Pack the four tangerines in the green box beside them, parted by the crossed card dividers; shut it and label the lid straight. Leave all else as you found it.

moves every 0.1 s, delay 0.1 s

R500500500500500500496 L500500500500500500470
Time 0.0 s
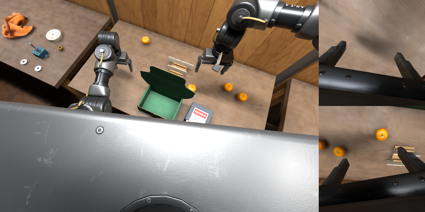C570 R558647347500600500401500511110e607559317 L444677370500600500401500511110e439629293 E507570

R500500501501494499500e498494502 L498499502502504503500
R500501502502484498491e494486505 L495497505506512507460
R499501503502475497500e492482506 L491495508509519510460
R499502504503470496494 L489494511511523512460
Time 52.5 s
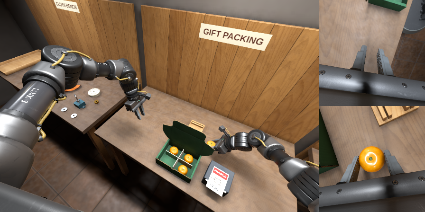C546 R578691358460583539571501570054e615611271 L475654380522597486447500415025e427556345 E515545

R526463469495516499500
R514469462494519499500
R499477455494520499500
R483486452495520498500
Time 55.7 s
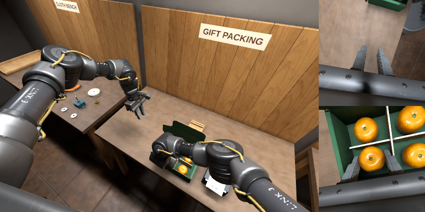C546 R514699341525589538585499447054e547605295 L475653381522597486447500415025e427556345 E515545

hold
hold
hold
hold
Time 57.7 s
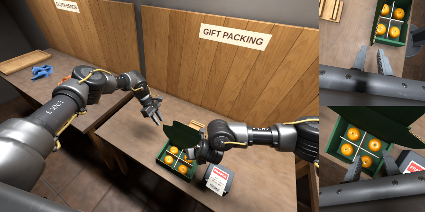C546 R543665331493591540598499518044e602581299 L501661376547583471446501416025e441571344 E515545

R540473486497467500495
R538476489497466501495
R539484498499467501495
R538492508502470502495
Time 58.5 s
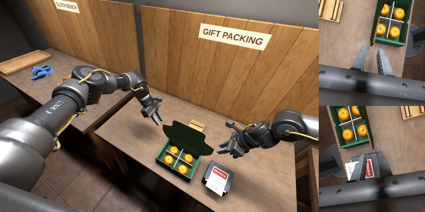C546 R570656333464590523554500584026e635568277 L501661376547583471446501416025e440571344 E515545

R499500500
hold
hold
hold
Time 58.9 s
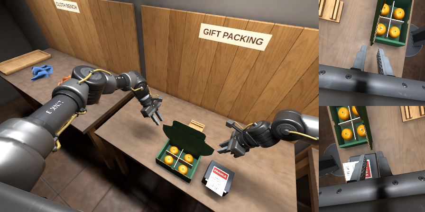C546 R571656333464590523553500585026e636568277 L501661376547583471446501416025e441571344 E515545

L501500500
L501500500
hold
L500500500
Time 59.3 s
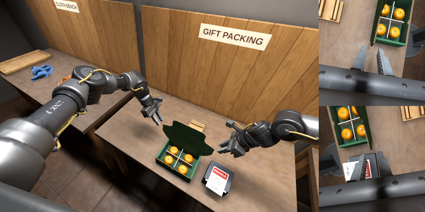C546 R571656333464590523553500585026e635568277 L501661376547583471446501416025e441571344 E515545

hold
hold
R495508501499500500495 L503507498499500500495
R490516503 L506514495499500501500
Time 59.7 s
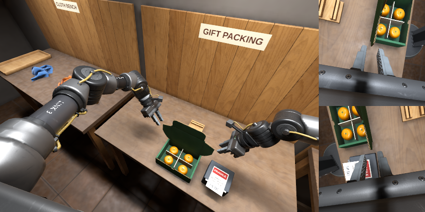C546 R570656333464590523553500585026e635568277 L501661376547583471447501416025e441571344 E515545

R489522504 L508518494499500501500
R490523506500500500495 L509519494500500500495
R491524505 L510519493500500500500
R491521504500500500495 L509515494
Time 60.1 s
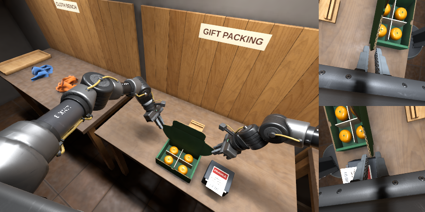C546 R565667335464591522553501585017e630575281 L506670373547583470446499416015e447578342 E515545

R495512502 L505509496
hold
L500500500
R500499500500500500496 L500500500500500500495
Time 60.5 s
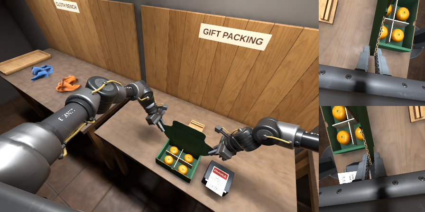C546 R564670336464591522553501585012e628578282 L507672372547583470446499416015e449580341 E515545

hold
R500500500500500500497
L500500500500500500497
hold
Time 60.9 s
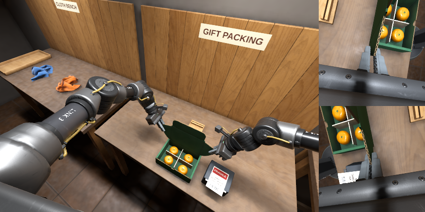C546 R564670336464591522553501585003e628577282 L507672372547583470446499416004e449580341 E515545

L500499500500500500497
hold
hold
L500499500500500500505
hold
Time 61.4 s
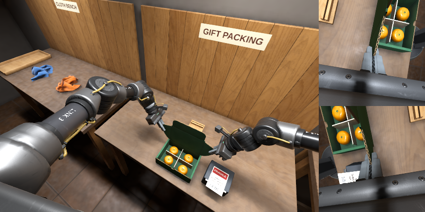C546 R564670336464591522553501585002e628577282 L507672372547583470446499416002e449580341 E515545

hold
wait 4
L499499499
hold
hold
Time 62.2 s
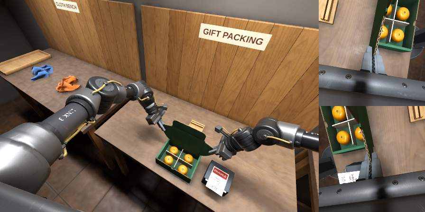C546 R564670336464591522553501585002e628577282 L507672372547583470446499416003e449580341 E515545

hold
R498500498500506501500e501499499 L498499498500494500500
R497500496500513500500 L497499495500487500500
R494500493500520500500 L496500492500480500500
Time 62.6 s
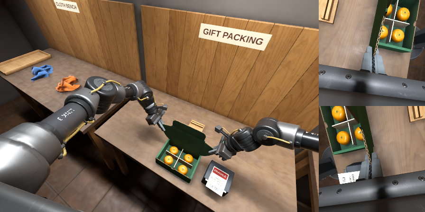C546 R564670336465591523556501583002e628577282 L507672372547583471449500414003e446580341 E515545

R492500492500525500500 L496500490499475499500
R491500493499528500500 L496499489499472499500
R490500494499529501500 L498499489499471499500
R489500495500529500500 L499499489500471499500
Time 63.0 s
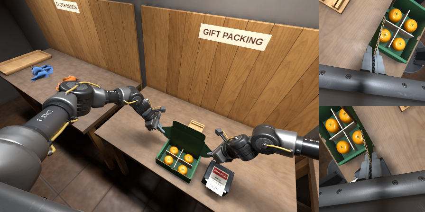C546 R561670333477591535583500555003e627582281 L505672368554584493486500401003e422585339 E515545

R488500495500529500500 L501499489500471499500
R488501496501529500500 L502500489501471498500
R487501497502529500500 L503500489501471498500
R487501498502529499500e461509525 L503500489502472497500
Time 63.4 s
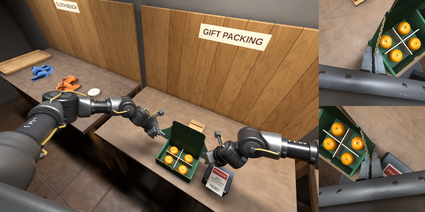C546 R557670331491590542598500521003e621586285 L505672364554583514523501403003e414590335 E515545

R487502499502528499500e454507527 L504501489502472497500
R486502499504528499500e448501529 L504501490503472496500
R487503499505527499500e443495529 L505502490504474496500
R489502500505522499500e449491524 L505501492503478496500e510517493
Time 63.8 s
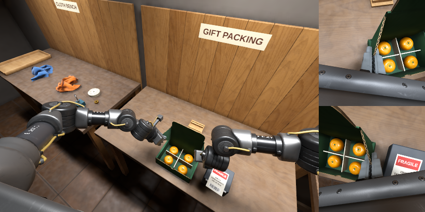C546 R551671330513588545597499474003e596587299 L507673359545579541565502424003e413600330 E515545

R492502501503515499523e462491516 L504501495502484497500
R496501501502509500500 L503500498501491499500
hold
R500501500500500500500
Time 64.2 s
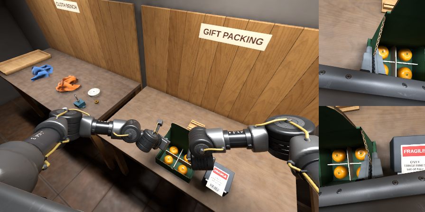C546 R549671330523586546590499455018e587585303 L508673357539577551579501438003e416603329 E515545

R500500500
hold
hold
hold
hold
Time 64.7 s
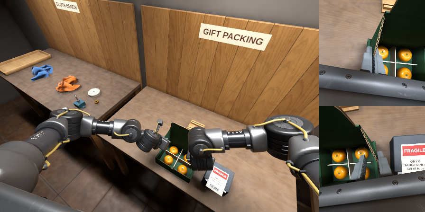C546 R549671330523586545590499456026e586585303 L508673357539577551579501438003e416603329 E515545

hold
L500501500
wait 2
R493500502500493499500e497493503 L501502499502498499500
R488501502499485499500e498485505 L501503498503497498500
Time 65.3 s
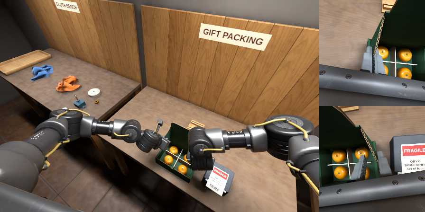C546 R548671330522586546591499459026e586584304 L508673357539576552579501439003e416604328 E515545

R489502500498476499500 L501503496504495497500
R493503495496469499500e535495491 L501504495504493496500
R498503494496466500500 L502504495504493495500
R499503493497466500500 L502505495505495495500
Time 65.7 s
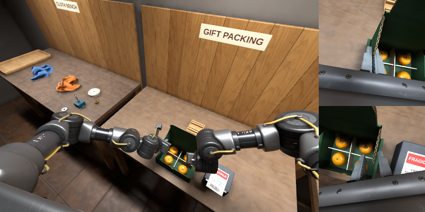C546 R545672329507588548600496492026e593581303 L509674355538571559584500445003e416606327 E515545

R499503494497466500500 L501506495506496495500
R498503494497466500500 L499506495506497495500
R499503494498466501500 L499507495506498495500
R499505494498468501500 L499508495507499495500
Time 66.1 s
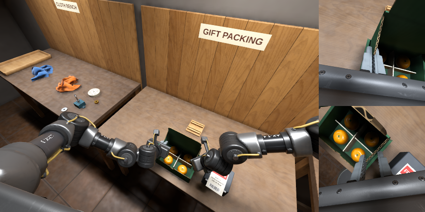C546 R545674326483590540589496546026e611577295 L508676353540561569587498451003e420608327 E515545

R499506494498472501500e514494493 L498510495509499494500e515518490
R499507494498475501500 L498511495511500493500e510528480
R498508494499478501500e508502494 L497512495513501492500e506533473
R498510494499481501500e506506494 L497512496514502492500e503533469
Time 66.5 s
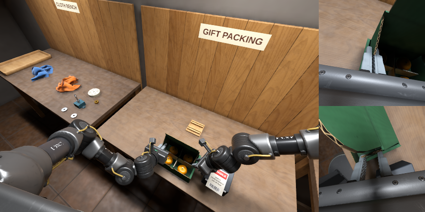C546 R544677323469591529566499575026e616576293 L507679351546544577587497451003e425618320 E515545

R498511495499487501500e502507497 L497512497515502492500e502532466
R498512495499492500500e499508498 L497513497515502493500e503531465
R498511495500496500500e499510497 L498511497512502494500e505525470
R498505497500497500500e502507496 L498509498509501496500e505517478
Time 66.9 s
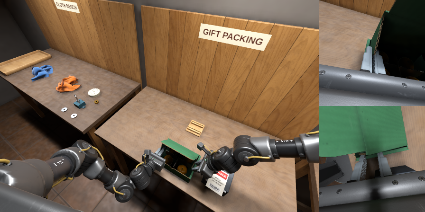C546 R543681321465591523555500583026e616578292 L506683350551524583585498448003e425628309 E515545

R500489497
R501472496500500500503 L500503499501500500500
R502458495
R503453494
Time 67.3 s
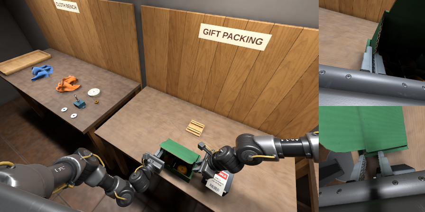C546 R544672319465591523554500584029e619573291 L505685350552516584585499447003e427632303 E515545

R503451493 L500501499
R502452494500500499506e505459502
R496462500502501491500e478457520
R489475507505503482508
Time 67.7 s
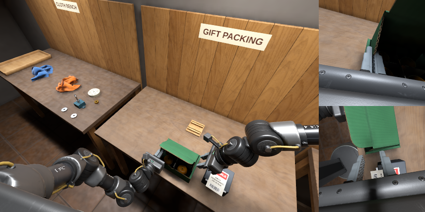C546 R544653317469592525555496584035e618557294 L505685350552517584585499447003e426632304 E515545

R483486516508505474500e412469547
R479492521509506469507e388480544
R478494522510506467500
R478495521511505469500
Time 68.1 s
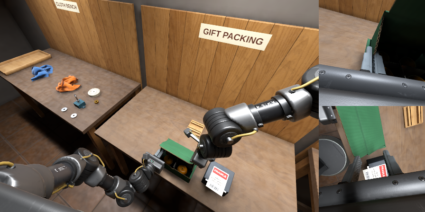C546 R537648324509593536552464578050e578547310 L506685350552517584585499447003e427632303 E515545

R476500519508503480500
R475506516504502491500
R481512507
R487516497
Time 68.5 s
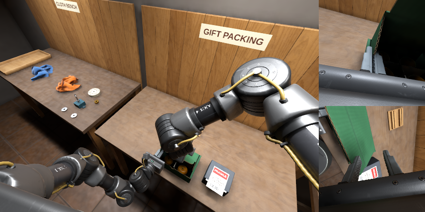C546 R527650331527587542547450573050e552550311 L506685350552517584585499447003e427632303 E515545

R490518490
R492518489
R494520492
R496523496499500501500
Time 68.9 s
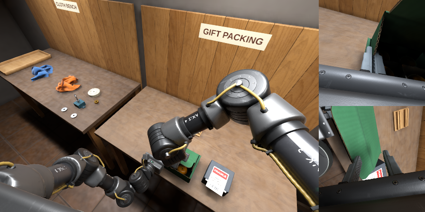C546 R524658327527586542546450573049e547557310 L505685349552517584585499447003e427632303 E515545

R500523501497500502500
R502523505495500504500
R504522508492500506500e529517502
R506521509489500508500e539517502
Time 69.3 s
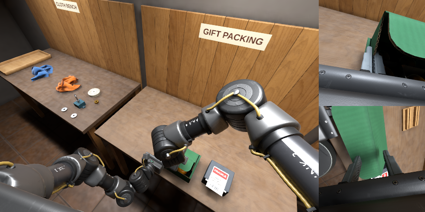C546 R525667328523591536548458577049e553564311 L506685350552518583585499447003e427632304 E515545

R506518509488500509500e536516500
R506516508488500508500
R504510505492500505500
hold
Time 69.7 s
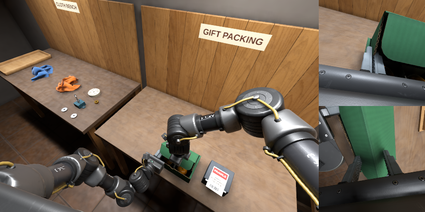C546 R526673331514597520552476582050e564568310 L505686350552518583585499447003e427632303 E515545

hold
hold
L500499499501500500511
hold
hold
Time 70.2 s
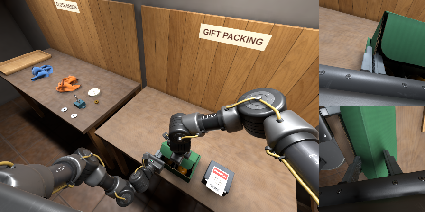C546 R526673331513597520552476582050e565568311 L505685350552518583585499447003e427632303 E515545

L500500499
hold
hold
L497500496
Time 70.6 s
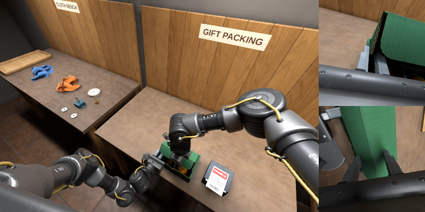C546 R526673331513597520552476582050e565569311 L505685350552517584585499447014e427632303 E515545

L492499488e487505491
L487498481e480507484
L484497478e478507482
L485496478e480506482
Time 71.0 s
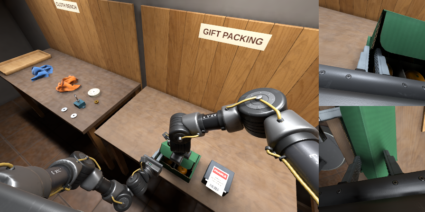C546 R526673331513597520552476582050e565568311 L502685345552517583585499447014e422634300 E515545

L487497480e481506482
R501502501501501500500 L494497480498501496510e484506481
R501505501503501499500e500508499 L505496476494502491500e487507478
R501508500505501498500e497512498 L516497473489503486512e491508476
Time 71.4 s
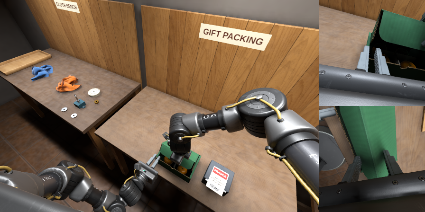C546 R526673331513597521553475581050e565569311 L498683335554517583584495446014e413637290 E515545

R500511498506500497500 L524498473485503483500e496508478
R499513497507500496500 L529500473481504482500
R499513497507500495500e485517496 L531500475479504481500
R499513498507500495500e486520495 L534500475476504480500
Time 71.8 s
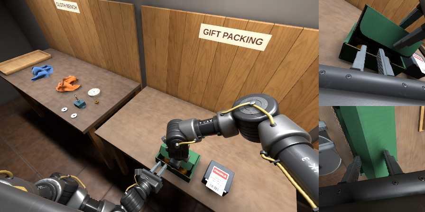C546 R526677330518594529552465578051e561575310 L508682323562522575577462448026e413639284 E515545

R499513498507500495500e487521494 L537500472475505479500
R499513498507500496500e487518494 L539500471475505479500
R499513497506500497500e487516494 L539500470476505479500
R498511498504500498500 L539499470476504479500
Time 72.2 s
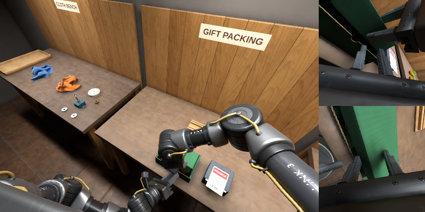C546 R525681329524590538549455575051e556581308 L521682313572526564559429461026e416640283 E515545

R499509498 L539499470475505480500
R500506499501500499500 L539499470475505480500
L538499471476504479500
L534498473478504481500
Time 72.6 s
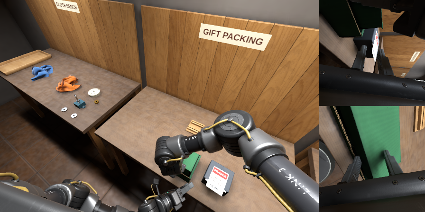C546 R524684328526587542548451573051e552584306 L540682298585521549528404492026e426644277 E515545

L527498479482504486500
L518499486488503491500
L508500495495501496500
L502499499
